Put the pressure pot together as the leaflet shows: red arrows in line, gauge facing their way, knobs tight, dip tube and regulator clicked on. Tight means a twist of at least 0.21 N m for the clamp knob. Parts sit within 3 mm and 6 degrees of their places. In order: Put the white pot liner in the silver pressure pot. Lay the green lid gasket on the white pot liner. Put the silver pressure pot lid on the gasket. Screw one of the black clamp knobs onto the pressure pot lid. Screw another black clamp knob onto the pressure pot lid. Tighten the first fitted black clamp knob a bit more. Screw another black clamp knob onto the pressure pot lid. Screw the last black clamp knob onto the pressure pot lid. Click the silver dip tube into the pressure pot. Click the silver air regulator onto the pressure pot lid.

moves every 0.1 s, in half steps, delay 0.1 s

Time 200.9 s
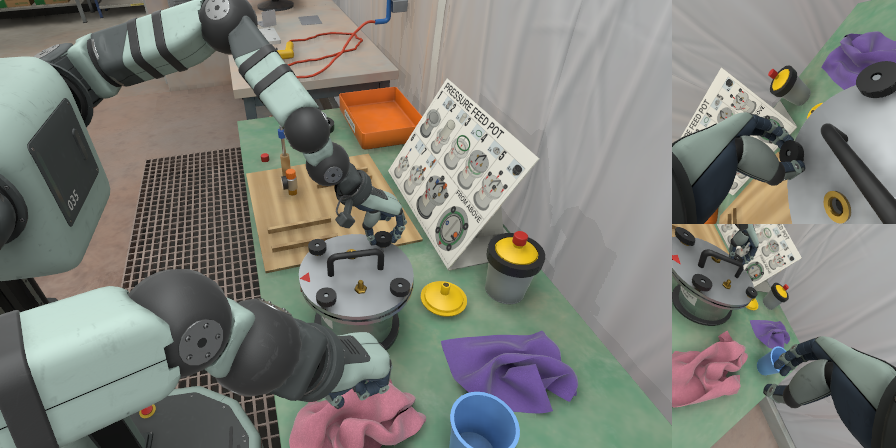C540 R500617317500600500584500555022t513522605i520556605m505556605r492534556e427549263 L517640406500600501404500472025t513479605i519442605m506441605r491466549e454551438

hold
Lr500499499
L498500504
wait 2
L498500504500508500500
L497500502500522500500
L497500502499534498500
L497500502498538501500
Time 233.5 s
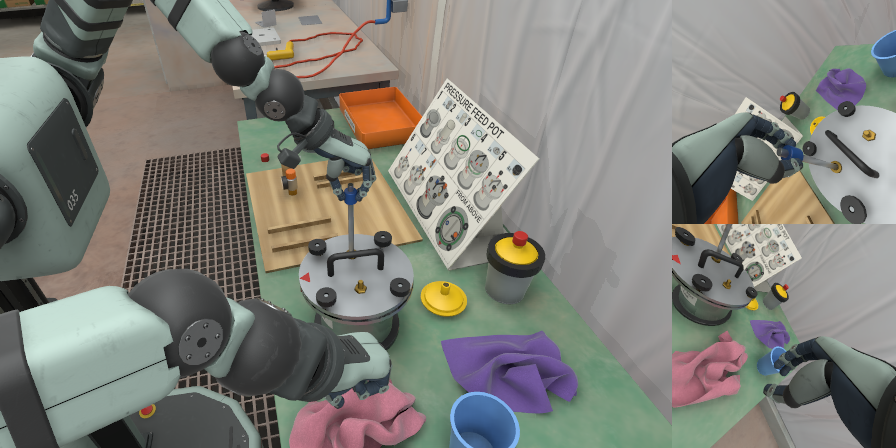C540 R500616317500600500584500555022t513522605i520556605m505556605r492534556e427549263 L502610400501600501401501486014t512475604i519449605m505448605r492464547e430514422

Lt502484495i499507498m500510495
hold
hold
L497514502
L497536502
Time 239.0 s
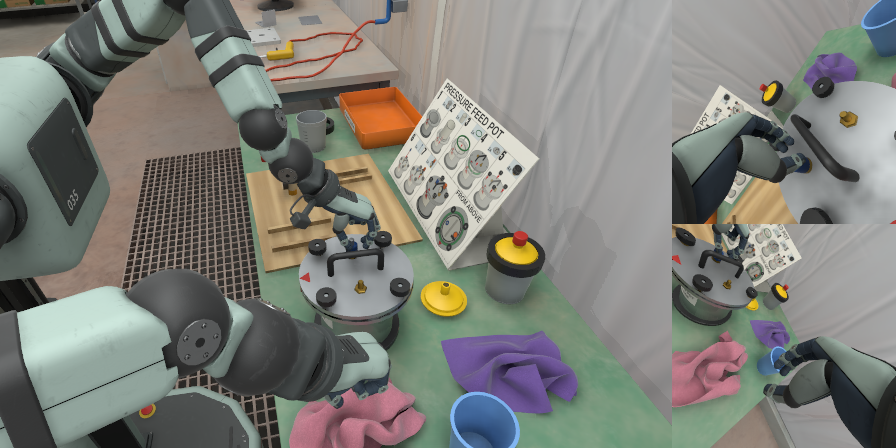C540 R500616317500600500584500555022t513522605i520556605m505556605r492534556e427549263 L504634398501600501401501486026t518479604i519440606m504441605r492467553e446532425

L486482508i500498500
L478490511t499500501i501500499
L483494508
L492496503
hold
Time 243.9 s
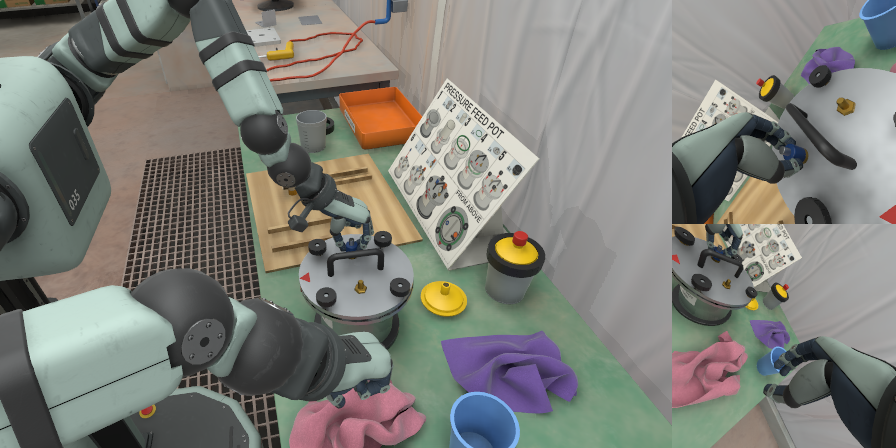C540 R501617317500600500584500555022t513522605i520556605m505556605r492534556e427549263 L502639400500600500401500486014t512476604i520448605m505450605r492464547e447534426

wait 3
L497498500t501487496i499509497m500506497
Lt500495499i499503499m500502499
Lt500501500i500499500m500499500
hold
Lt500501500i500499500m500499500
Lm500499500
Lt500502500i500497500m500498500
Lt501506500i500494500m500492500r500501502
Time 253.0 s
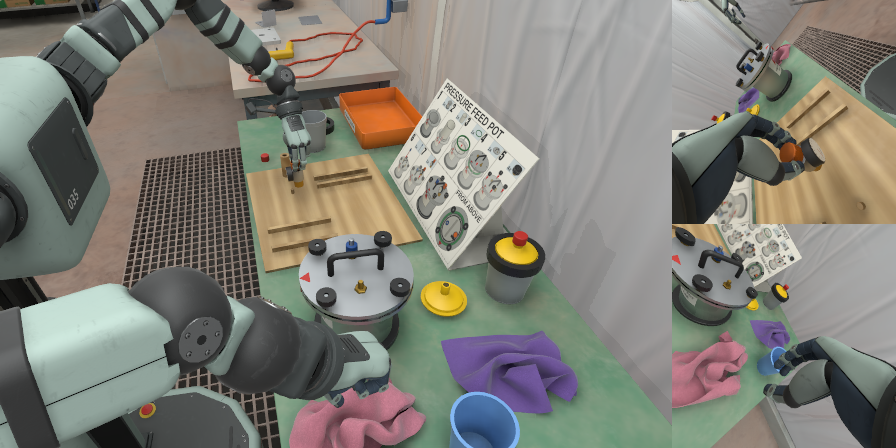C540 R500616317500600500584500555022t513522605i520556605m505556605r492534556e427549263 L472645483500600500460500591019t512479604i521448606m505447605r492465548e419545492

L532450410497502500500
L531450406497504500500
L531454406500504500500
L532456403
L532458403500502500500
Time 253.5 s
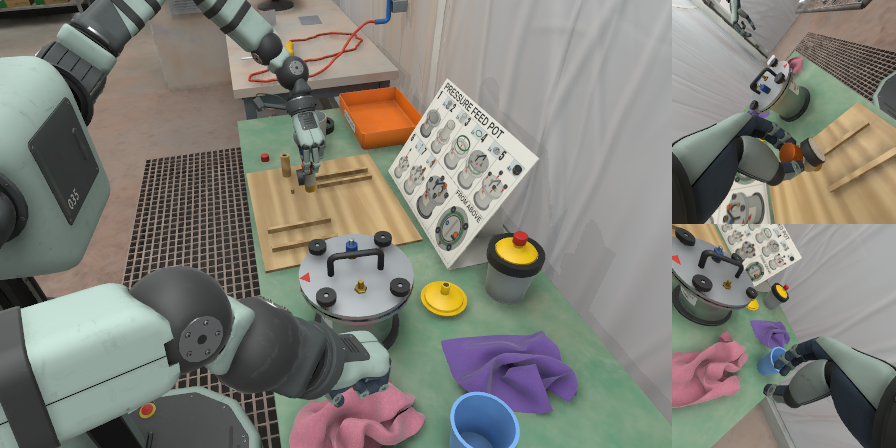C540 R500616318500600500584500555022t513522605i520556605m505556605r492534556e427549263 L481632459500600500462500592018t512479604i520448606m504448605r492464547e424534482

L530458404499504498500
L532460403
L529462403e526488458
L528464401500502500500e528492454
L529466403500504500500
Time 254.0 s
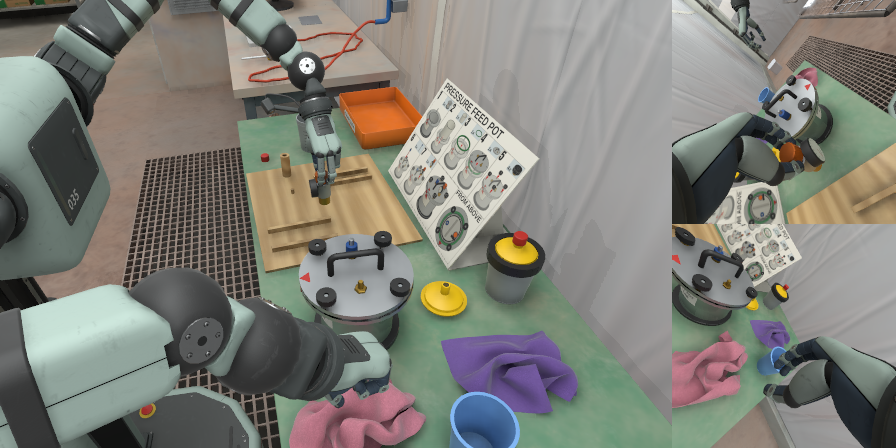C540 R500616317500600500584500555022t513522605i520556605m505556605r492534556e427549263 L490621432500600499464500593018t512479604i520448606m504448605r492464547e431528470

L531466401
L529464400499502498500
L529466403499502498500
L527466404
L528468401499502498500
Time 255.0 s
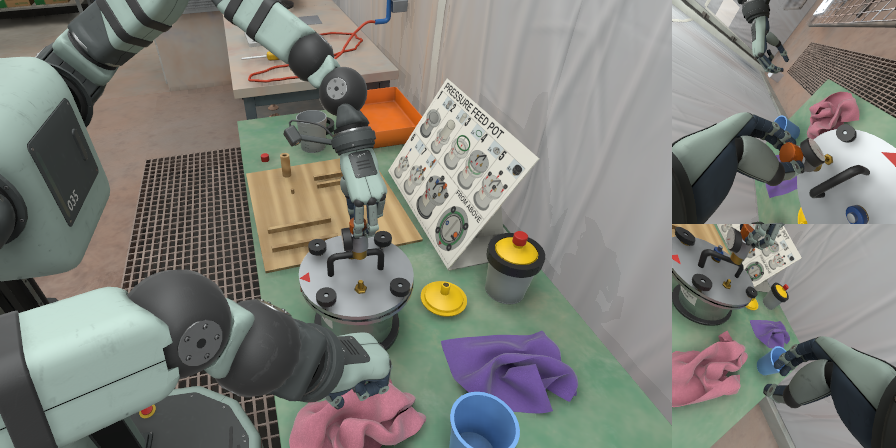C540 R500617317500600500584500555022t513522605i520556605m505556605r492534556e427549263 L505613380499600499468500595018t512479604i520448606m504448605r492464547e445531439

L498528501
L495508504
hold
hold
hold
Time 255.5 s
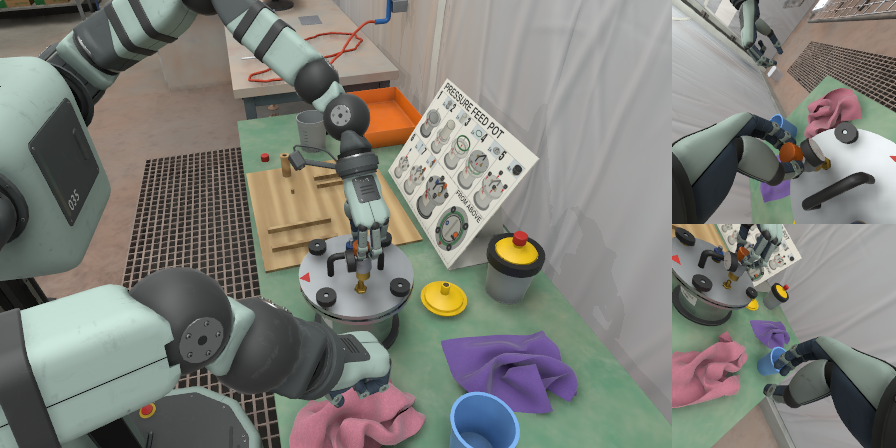C540 R500616317500600500584500555022t513522605i520556605m505556605r492534556e427549263 L505620378500600499468501595018t512479604i520448606m504448605r492464547e448535437

hold
hold
hold
hold
L495498504
L495498506
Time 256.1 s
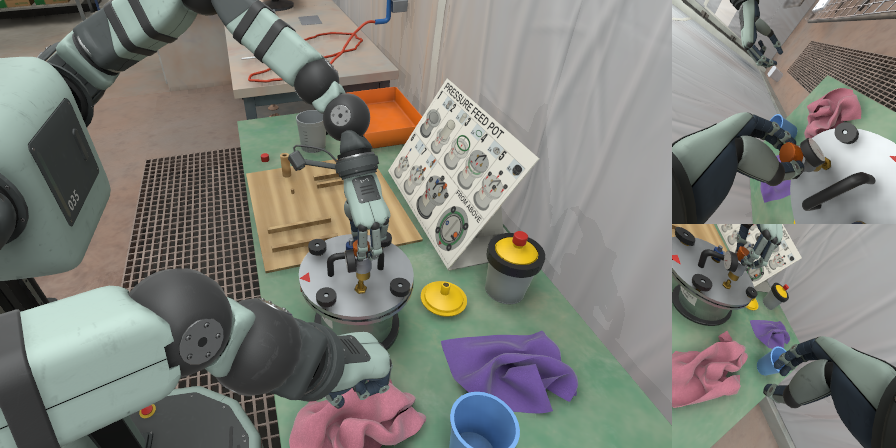C540 R500617317500600500584500555022t513522605i520556605m505556605r492534556e427549263 L505620378500600499468501595018t512479604i520448606m504448605r492464547e448536437

hold
hold
hold
L497498500498500504500
L499502498496498511500
L498506501496498511500
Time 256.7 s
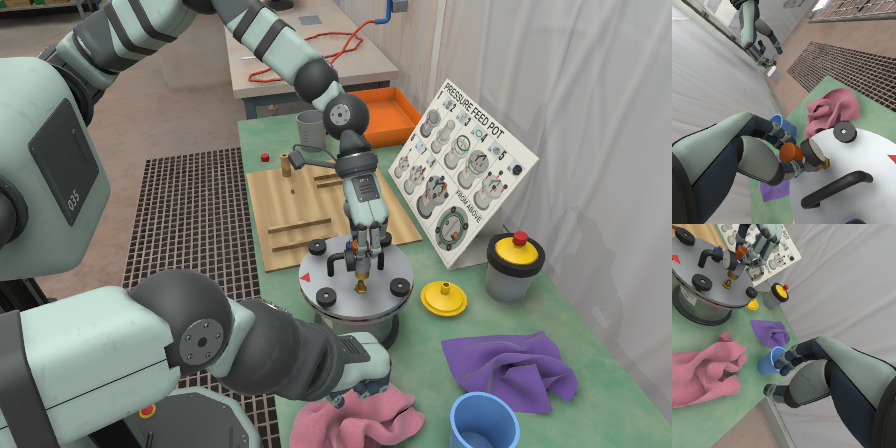C540 R500616317500600500584500555022t513522605i520556605m505556605r492534556e427549263 L505620379499600499468501595018t512479604i520448606m504448605r492464547e448536438

L498508501
L497508502498500501500
L496508501
L497508502
L497510502
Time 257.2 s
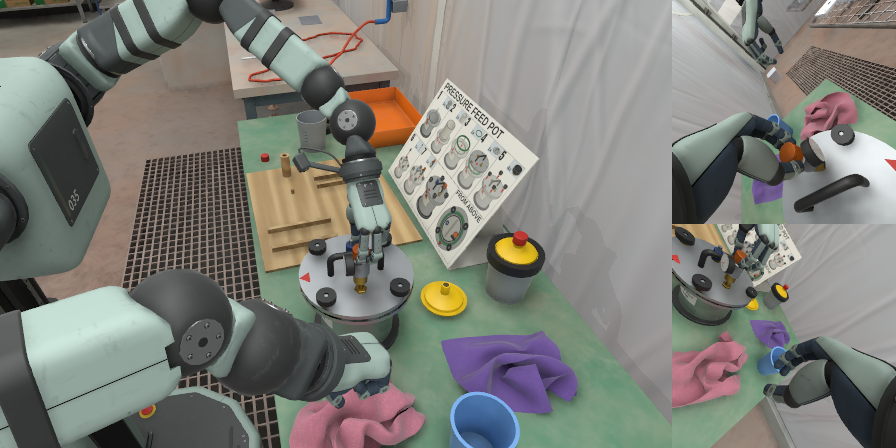C540 R500617317500600500584500555022t513522605i520556605m505556605r492534556e427549263 L505623378494600496467501595018t512479604i520448606m504448605r492464547e450539438

L497510502
L497512502
L497510502
L497506502
hold
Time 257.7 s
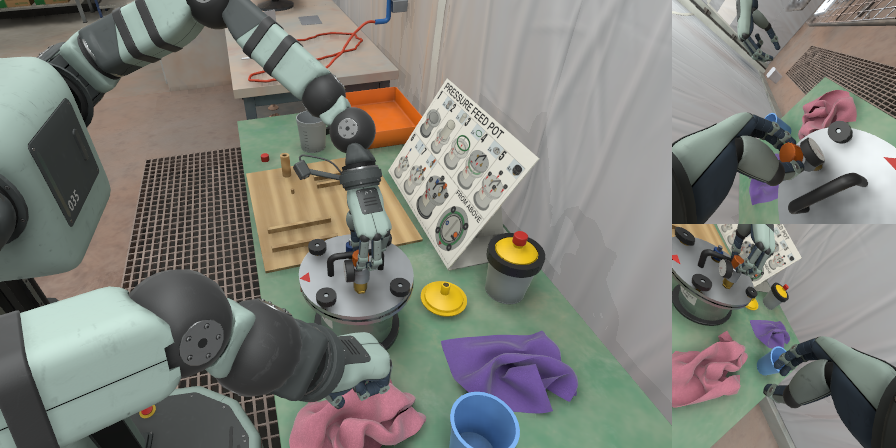C540 R500617317500600500584500555022t513522605i520556605m505556605r492534556e427549263 L505626378494600496467502595018t512479604i520448606m504448605r492464547e451541438

Lt502482495i498512496m501507497r500499499
hold
hold
L497500502
L497504502
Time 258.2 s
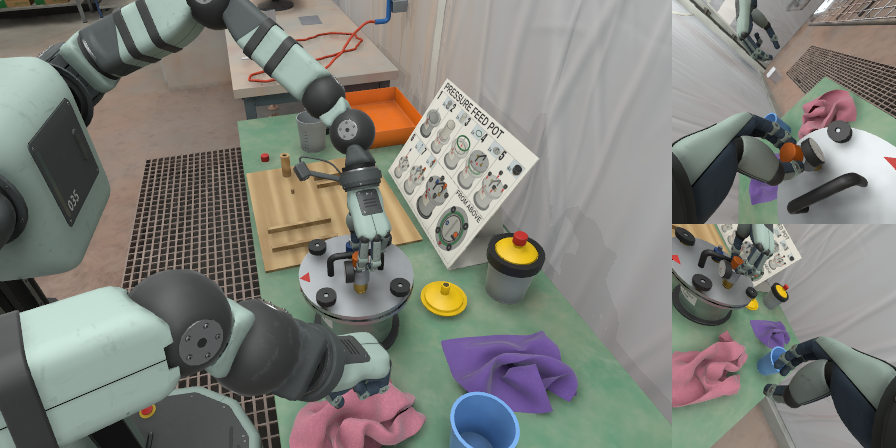C540 R500617317500600500584500555022t513522605i520556605m505556605r492534556e427549263 L505626378494600496467502595019t512479604i521448606m506447605r492463547e451541438

L497508502
L495512504
L496516505
L496520505
L496524505
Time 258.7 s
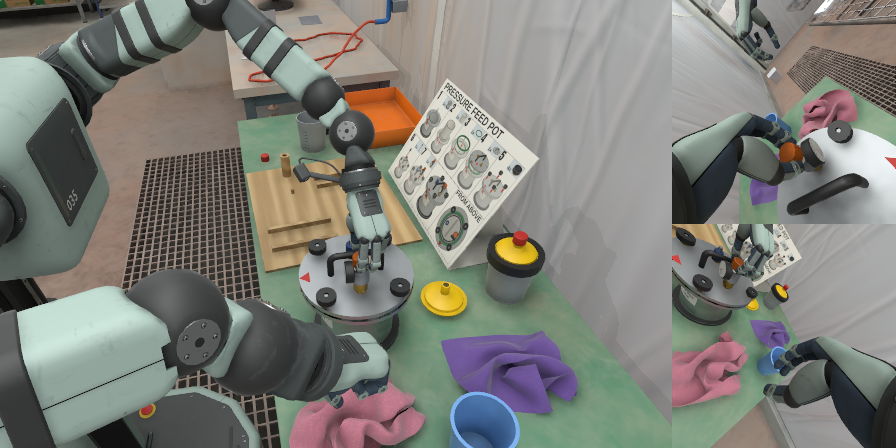C540 R500616317500600500584500555022t513522605i520556605m505556605r492534556e427549263 L505627378494600496467502595018t512479604i521448606m506448604r492463546e451542438

L494528505
L495528506i498510497m499507498
L495528506
L501500502500500500500
hold
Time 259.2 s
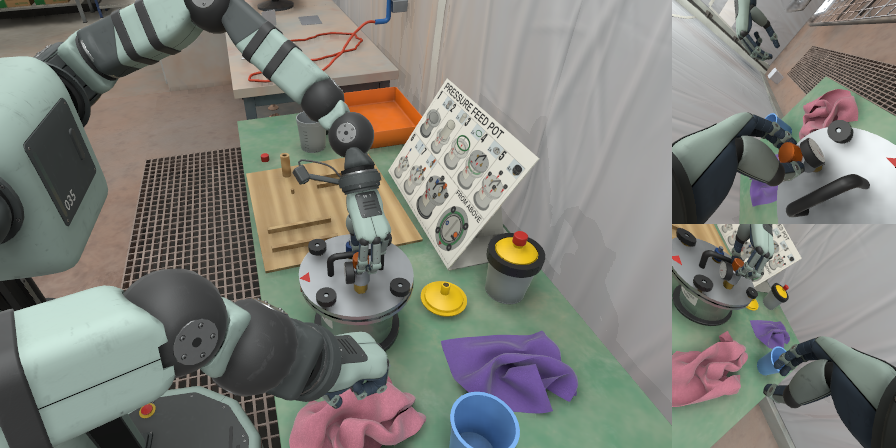C540 R500616317500600500584500555022t513522605i520556605m505556605r492534556e427548263 L505627378495600495468503595018t512479604i521449606m505448603r492463546e451543438

L501502502
hold
hold
hold
hold
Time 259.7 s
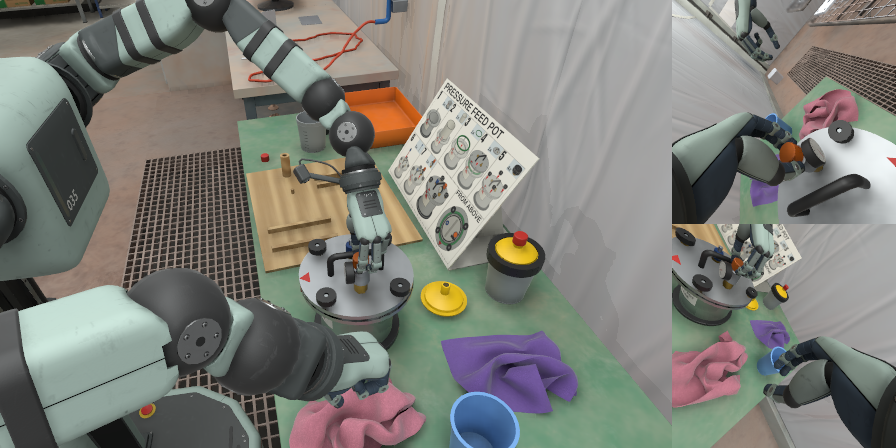C540 R500616317500600500584500555022t513522605i520556605m505556605r492534556e427549263 L505627378495600495468503595019t512480605i521449606m505448604r492463546e451542438

L500500503501498502500
L500498503502498503500
L501496502
L500494503
L500490503
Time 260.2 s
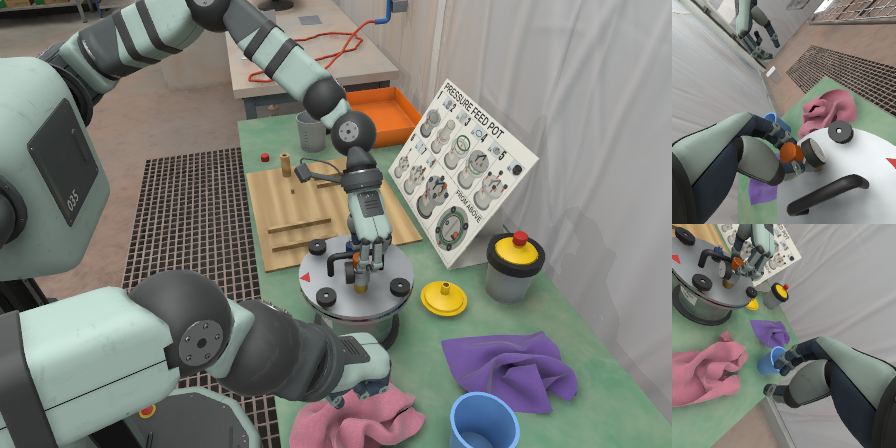C540 R500617317500600500584500555022t513522605i520556605m505556605r492534556e427549263 L505627378493600496467501594019t512480605i521449606m505448604r492463546e451542437

L501488502
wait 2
L497498502500500500500
hold
L497496502
Lt501481494i497510496m500508496
Lt501487497i498507498m500506498
Lt500496499i500502499m500502499
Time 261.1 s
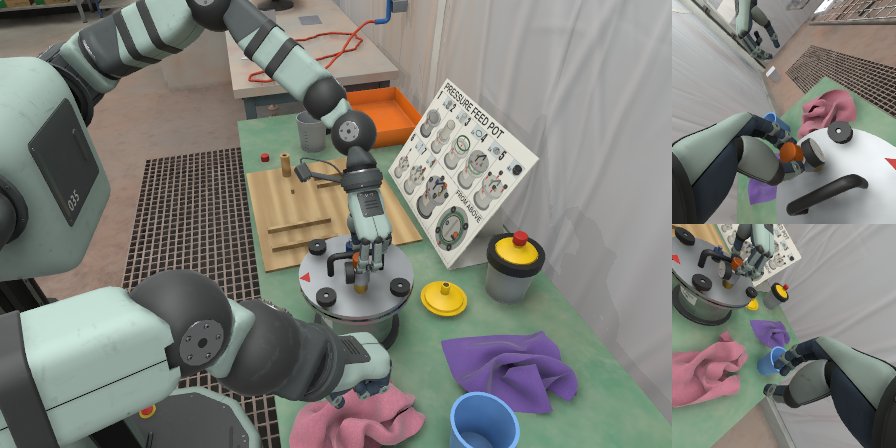C540 R500617317500600500584500555022t513522605i520556605m505556605r492534556e427549263 L505627378493600497467501594018t512479604i521448606m505448605r492463546e451542437

Lt500501500i501500500m500499500
Li500499500
L497498502t500501500m500499500
Li500499500m500499500
Lt500503500i500497500m500497500
Lt501506500i500491499m500493500r500501503
Lt501508500i499488499m500490500r500501504
Lt501509500i499487499m500488500r500501504
Lt500510500i499489500m500488501r500501505
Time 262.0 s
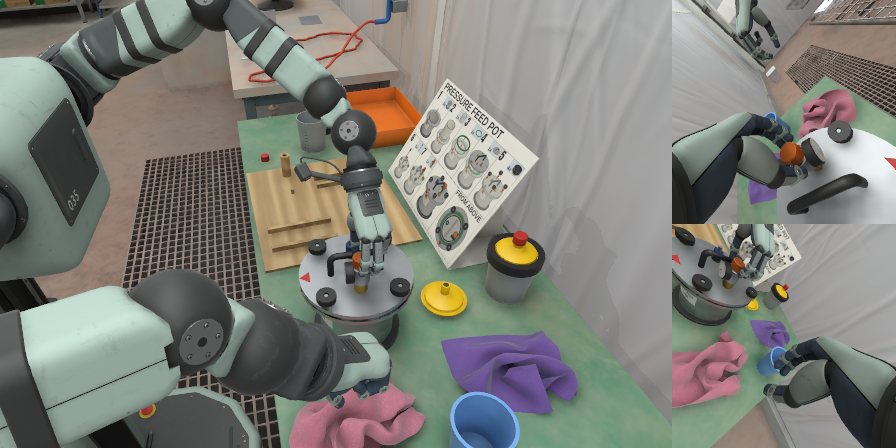C540 R500617317500600500584500555022t513522605i520556605m505556605r492534556e427549263 L505626378493600497467501594038t512487605i521437605m505438605r492464549e451542437

Lt500511500i499490500m500489500r500501504
Lt500507500i500493500r500501504
Lt500503500
Lm500498500
Lt500499500
L498490501499500498500
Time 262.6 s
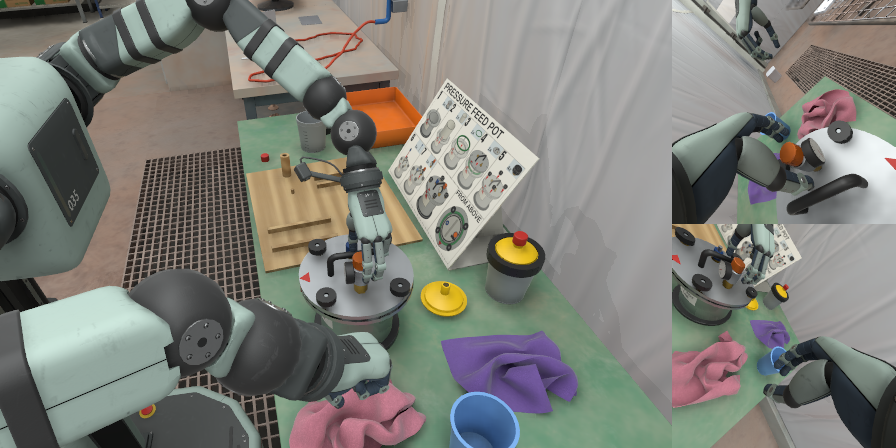C540 R500617317500600500584500555022t513522605i520556605m505556605r492534556e427549263 L505627378493600497467501594061t512498605i520424605m505425605r492466555e451542437

L498462501
L498432507
L490414523499496498500
L481414545500492497500
L468436574502484499500
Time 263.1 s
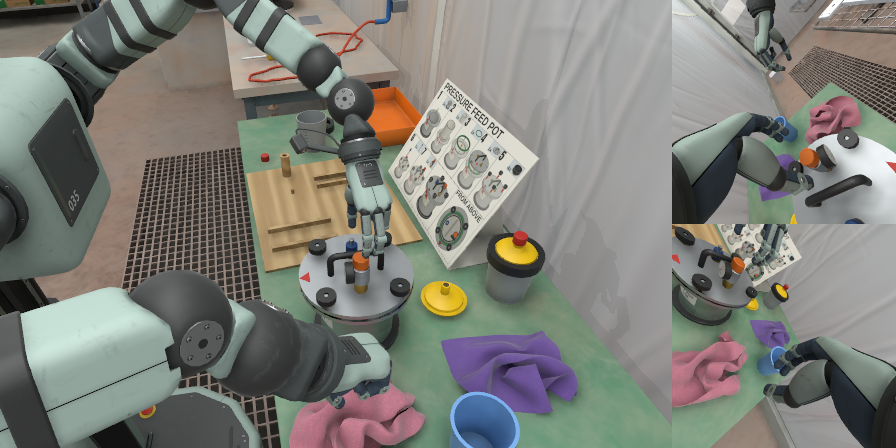C540 R500617317500600500584500555022t513522605i520556605m505556605r492534556e427549263 L504612381494600496465502594060t512497605i520424605m505424605r492466555e447534440

L463462596502476499500
L459478604502472499500
L458482607503472498500
L457484603503474498500
L459484601502472499500
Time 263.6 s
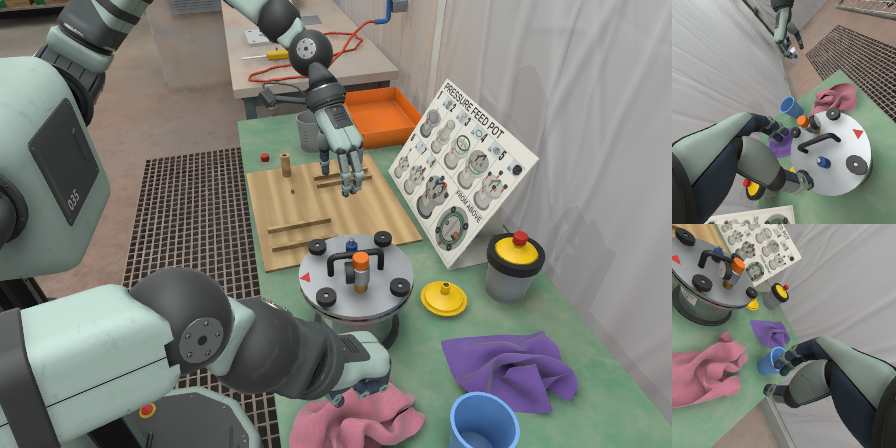C540 R500616317500600500584500555022t513522605i520556605m505556605r492534556e427549263 L495604407497600497445501583060t512497605i520424605m505424605r492466555e431519455

L460486603502472499500e435482557
L459486604504474499500e433486554
L459484604504474499500
L461484595502476499500
L470488576502480499500
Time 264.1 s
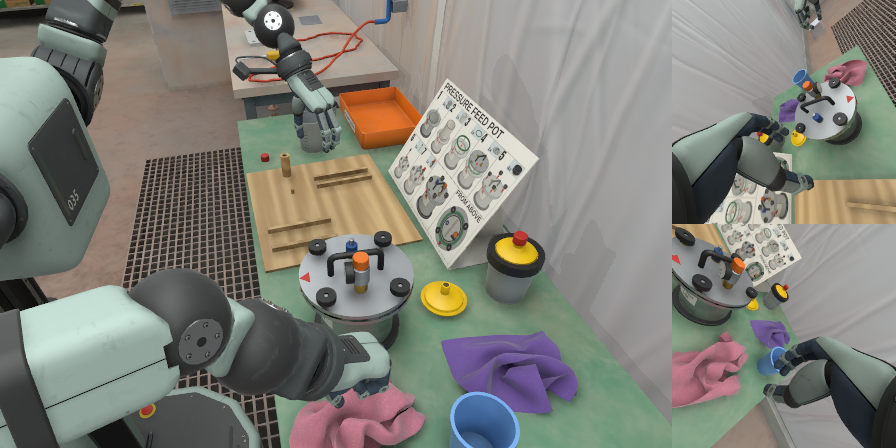C540 R500616317500600500584500555022t513522605i520556605m505556605r492534556e427549263 L486599434500600499426501567060t512497605i520424605m505424605r492466555e413514470

L478492554502486499500
L488496527503492500500
hold
hold
hold
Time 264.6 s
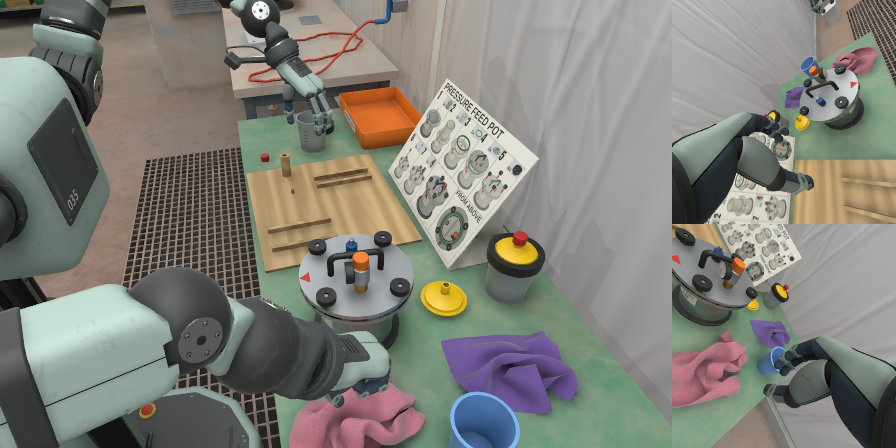C540 R500616317500600500584500555022t513522605i520556605m505556605r492534556e427549263 L482598444500600500420500560060t512497605i520424605m505424605r492466555e404513474

hold
hold
hold
hold
L498500501
hold
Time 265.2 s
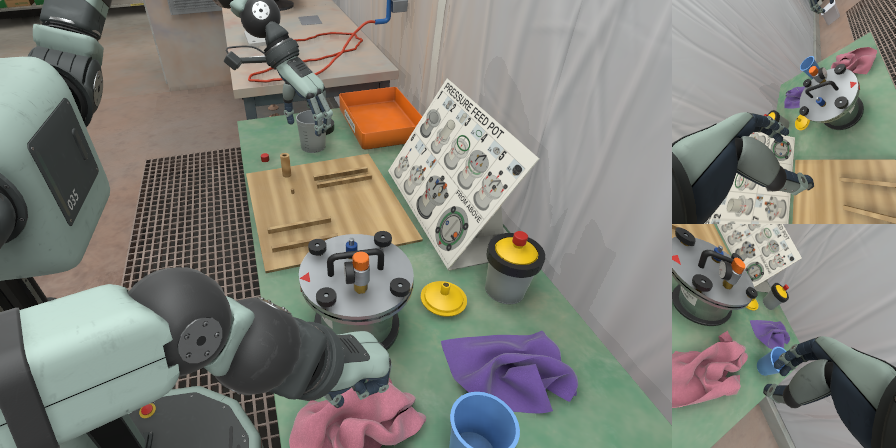C540 R500616317500600500584500555022t513522605i520556605m505556605r492534556e427549263 L482598444500600500420500560060t512497605i520424605m505424605r492466555e404513474

hold
hold
hold
hold
hold
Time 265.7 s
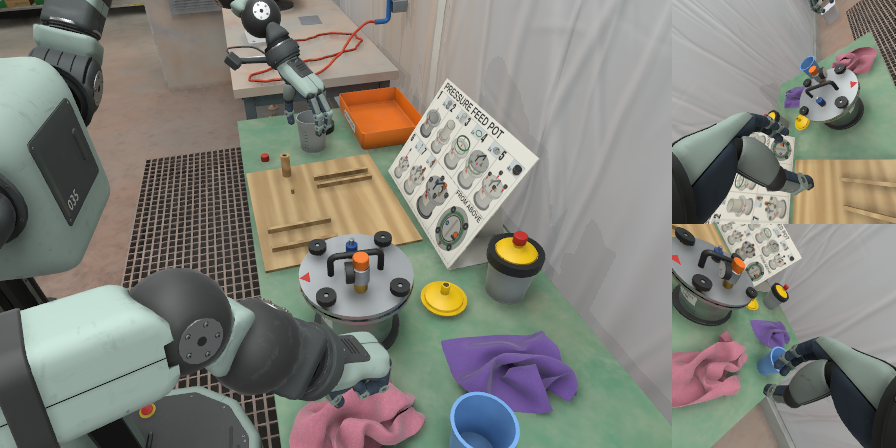C540 R500616317500600500584500555022t513522605i520556605m505556605r492534556e427549263 L482598444500600500420500560060t512497605i520424605m505424605r492466555e404513474

done
